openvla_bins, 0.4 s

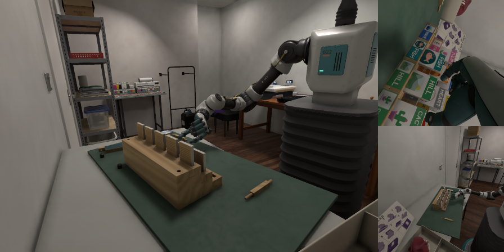R -9 50 784, -77 49 -42, 56 19 -81, 43, tips 15 7 124, 15 87 125, 6 43 69, -10 41 60, -22 40 54. Base. Camera 387, -4 -96 -29

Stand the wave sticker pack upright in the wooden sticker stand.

106 121 168 115 202 85 114 128 128 128 128 128 128 128 129 130 128 128 129 127 128 129 128 128 128
